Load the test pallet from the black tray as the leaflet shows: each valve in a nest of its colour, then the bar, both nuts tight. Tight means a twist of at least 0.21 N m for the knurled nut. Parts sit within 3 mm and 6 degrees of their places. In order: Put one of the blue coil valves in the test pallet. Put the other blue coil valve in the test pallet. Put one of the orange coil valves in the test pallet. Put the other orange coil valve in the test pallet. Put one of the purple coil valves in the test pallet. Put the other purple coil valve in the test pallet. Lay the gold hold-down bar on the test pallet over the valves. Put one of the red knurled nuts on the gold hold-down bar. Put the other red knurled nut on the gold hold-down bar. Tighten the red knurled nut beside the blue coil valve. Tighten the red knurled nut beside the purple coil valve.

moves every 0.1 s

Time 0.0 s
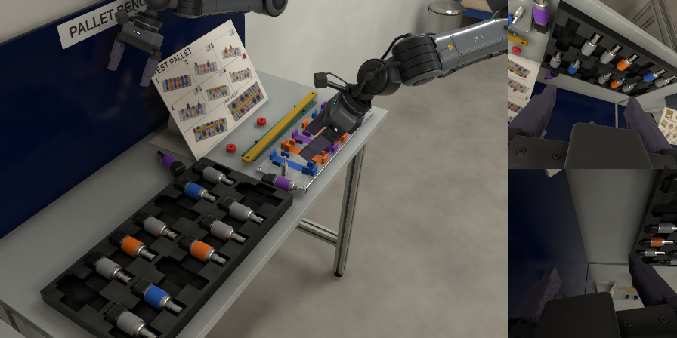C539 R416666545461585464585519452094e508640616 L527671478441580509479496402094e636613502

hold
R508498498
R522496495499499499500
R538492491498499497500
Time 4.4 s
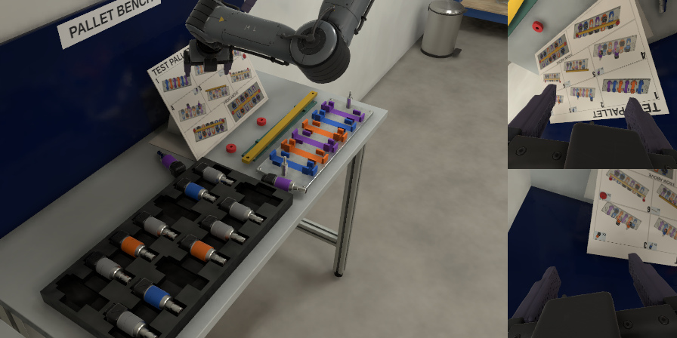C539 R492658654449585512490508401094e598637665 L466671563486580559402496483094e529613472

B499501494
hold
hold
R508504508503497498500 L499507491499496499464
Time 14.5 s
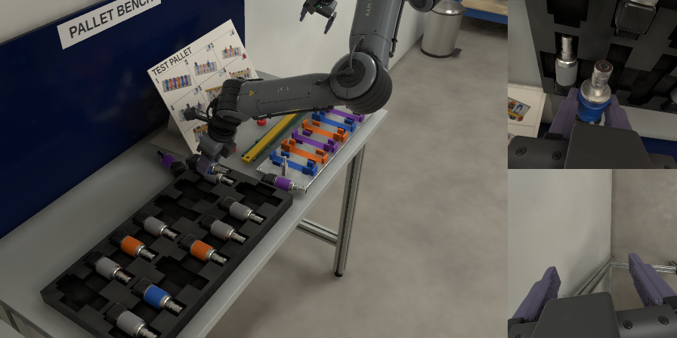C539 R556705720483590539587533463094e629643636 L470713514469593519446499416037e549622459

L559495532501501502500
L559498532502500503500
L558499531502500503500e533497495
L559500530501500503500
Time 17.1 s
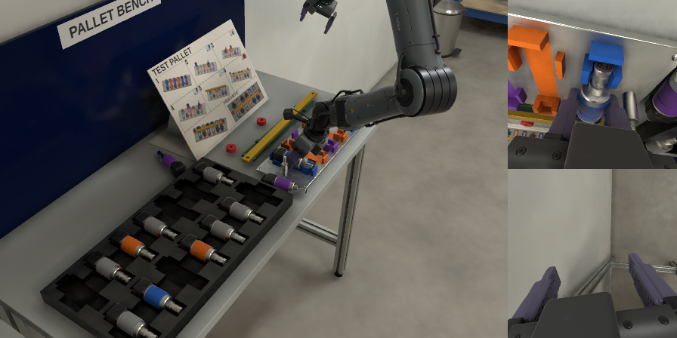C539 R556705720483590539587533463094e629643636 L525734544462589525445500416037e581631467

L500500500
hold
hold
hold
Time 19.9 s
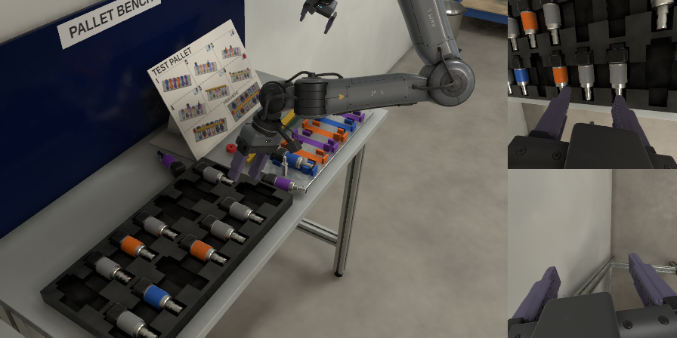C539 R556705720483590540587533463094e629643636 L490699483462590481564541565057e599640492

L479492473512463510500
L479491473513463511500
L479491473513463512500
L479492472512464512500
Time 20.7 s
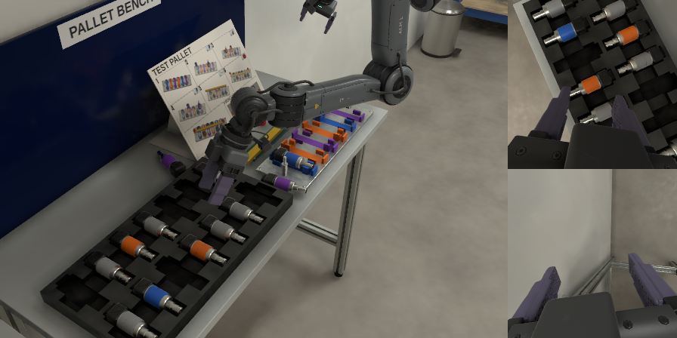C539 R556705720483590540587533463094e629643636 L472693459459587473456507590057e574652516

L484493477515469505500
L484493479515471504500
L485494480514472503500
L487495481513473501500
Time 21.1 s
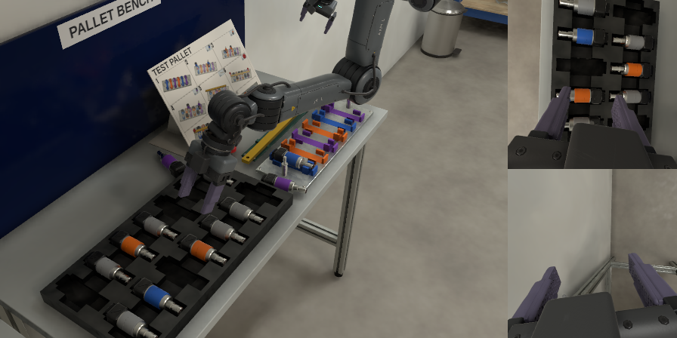C539 R556705720483590540587533463094e629643636 L465690450465590476421485560057e556652517

L488495482513473500500
L488495483512474500500
L488495483512474499500
L488495483511474498500
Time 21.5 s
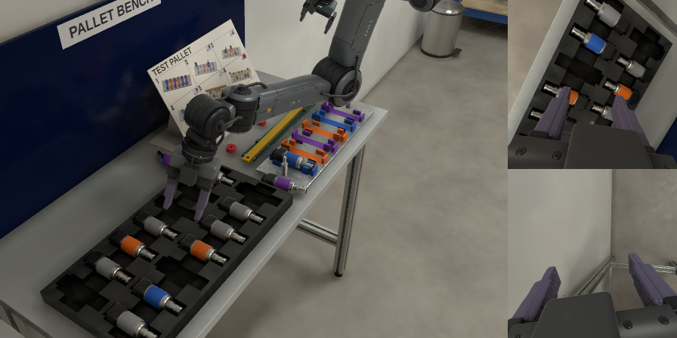C539 R556705720483590539587533463094e629643636 L460688442474595482405477520057e543649509

L487495484510475498500
L488495484510475498500
L489495484509474497500
L488495483508473496500
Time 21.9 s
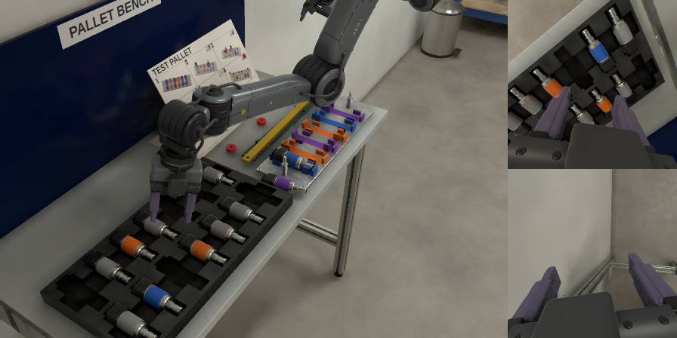C539 R556705720483590539587533463094e629643636 L455686435483598488404481478057e532643499

L488495483508473496500
L488494484507473496500
L488494484507474496500
L488495484506474496500
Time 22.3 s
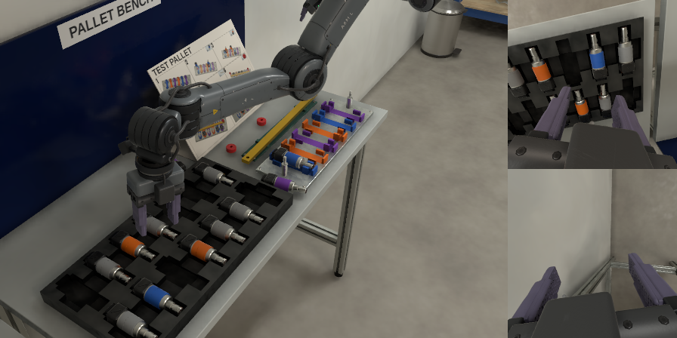C539 R556705720483590539587533463094e629643636 L450684427493600495421491439057e520632489

L489495485505475495500
L492496488503480496500
L494497491502486497500
L497499496501493498500
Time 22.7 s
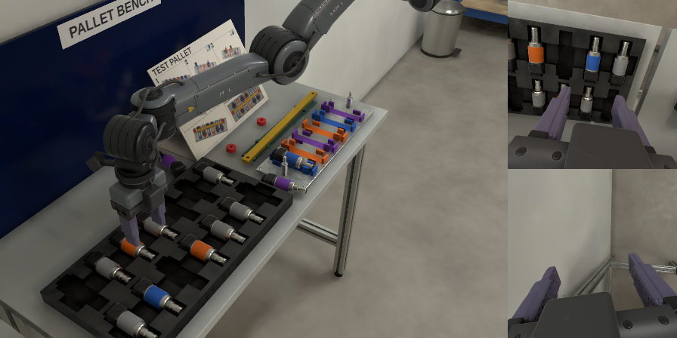C539 R556705720483590539587533463094e629643636 L446682422500600500444500417057e510618482

hold
hold
hold
hold
R500501500 L500501500
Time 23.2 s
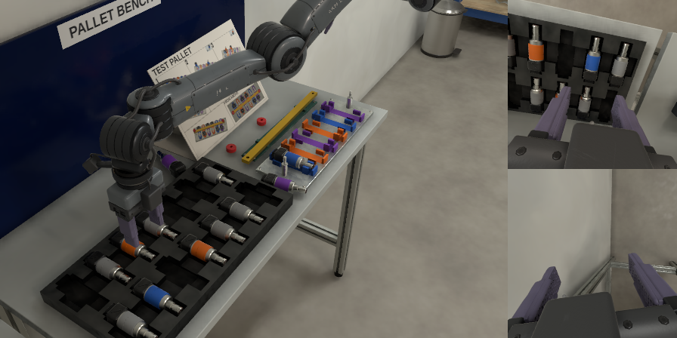C539 R556705720483590539587533463094e629643636 L445682422500600500445500416057e509617482

R500506500e500506500 L500506500e502509500
R500512500e500513500 L500512500e502516500
R500517500e500519499 L501518500e501520500
R500521500e500520500 L500521500e500520500
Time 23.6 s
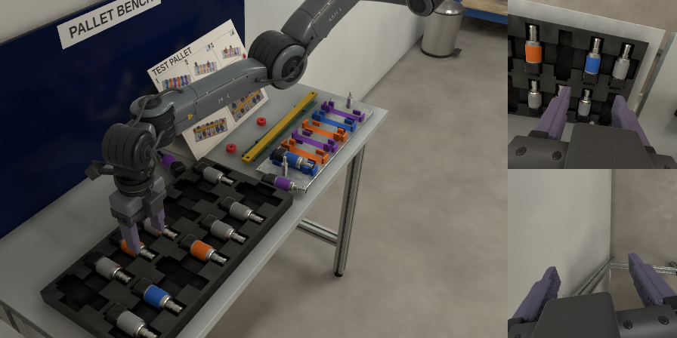C539 R556711720483590540587533463094e629648636 L446687422500600500445500416057e510623482

R500526500e501520501 L500526500e499520501
R500524500e501520501 L500524500e499520501
R500522500e500520500 L500522500e500520500
R500520500e500520500 L499519500e500520500
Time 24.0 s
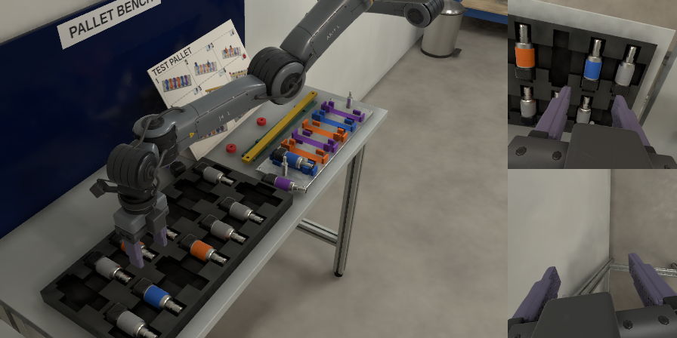C539 R556721720483590540587533463094e629657636 L445698422500600500445500417057e509632482

R500520500e500520500 L500519500e500520500
R500520500e500520500 L500520500e500520500
R500520500e500520500 L500521500e500520500
R500520500e500520500 L500520500e500520500
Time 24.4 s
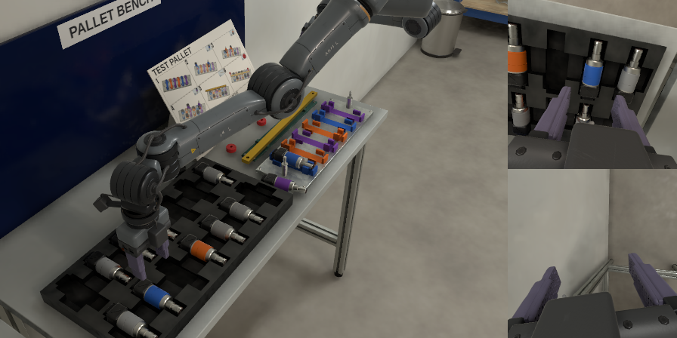C539 R556730720483590539587533463094e629666637 L445707422500600500445500417057e509640482

R500520500e500520500 L500519500e500520500
R500519500e500520499 L500519500e500520500
R500519500e500520500 L500519500e500520500
R500520500e500520500 L500520500e500520500
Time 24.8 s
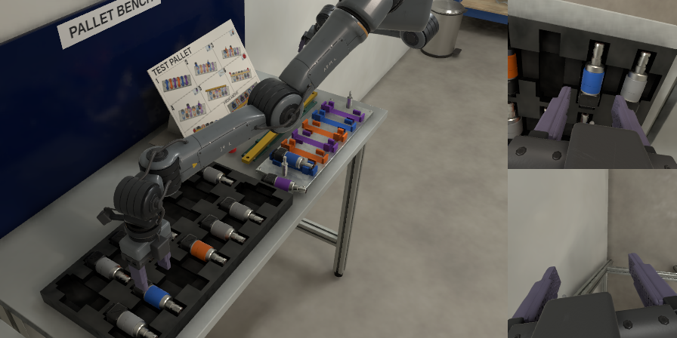C539 R556739720483590539587533463094e629675636 L445716422500600500445500416057e509649482

R500520500e500520500 L500520500e500520500
R500518500e500520499 L500518500e500521500
R500514500e499521498 L500514500e501522500
R500508500e499514498 L500509500e501515500
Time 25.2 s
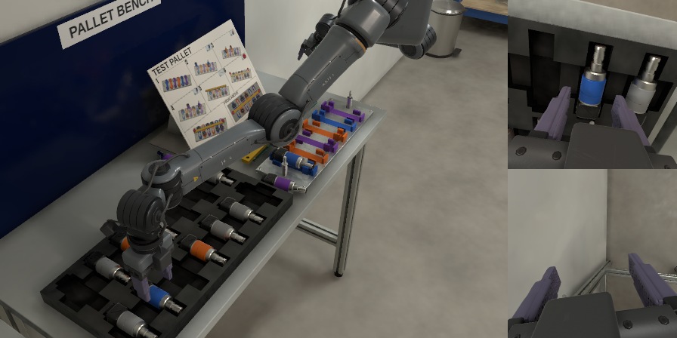C539 R556747720483590540587533463094e629684636 L445723422500600500445500416057e510659482

L500503500
hold
hold
hold
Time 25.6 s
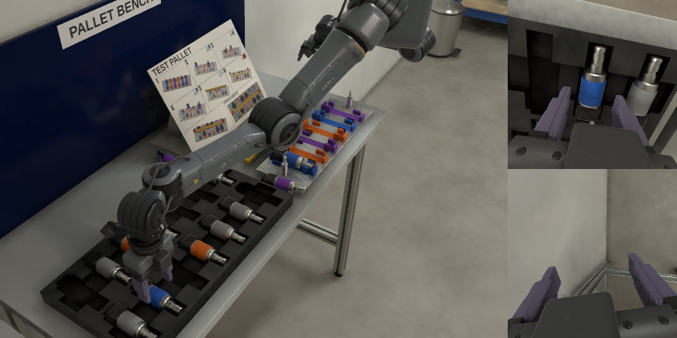C539 R556747720483590539587533463094e629685636 L446724422500600500445500417057e510660482

hold
L501511500
L501522500
L501526500
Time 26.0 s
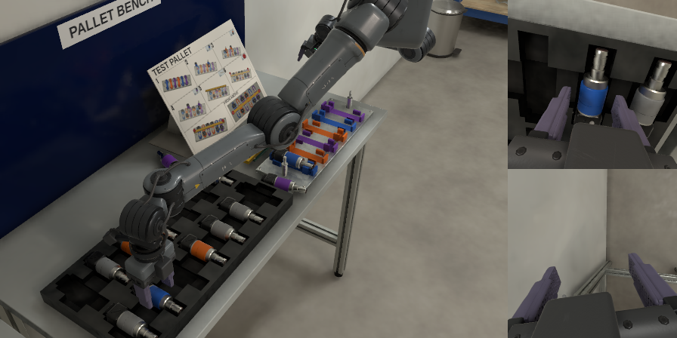C539 R556747720483590539587533463094e629685636 L446730422500600500445500417057e509659482

L501521500500499501500
L500512500
hold
hold
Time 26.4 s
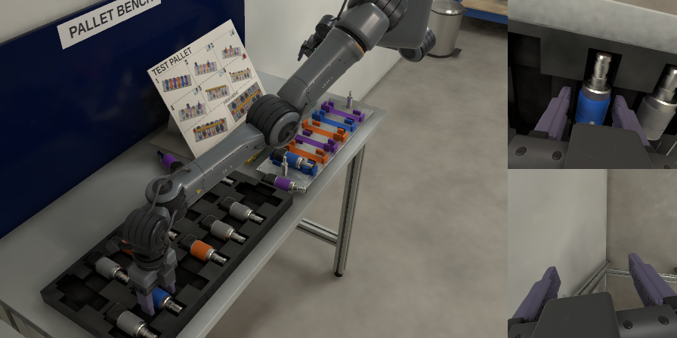C539 R556747720483590539587533463094e629685636 L446735422500600500446500416057e508658481

hold
L500500500500500500460
L500500500500500500460
L500500500500500500460
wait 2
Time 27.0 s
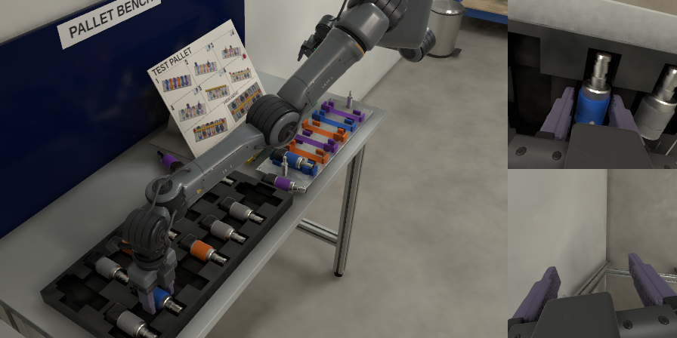C539 R556747720483590539587533463094e629685636 L446735422500600500446500416042e508658481

L500500500500500500460
L500500500500500500462
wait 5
R500499500 L500499500
R500495500e500495500 L500495500e499494500
R500488500e500488500 L500488500e499486499
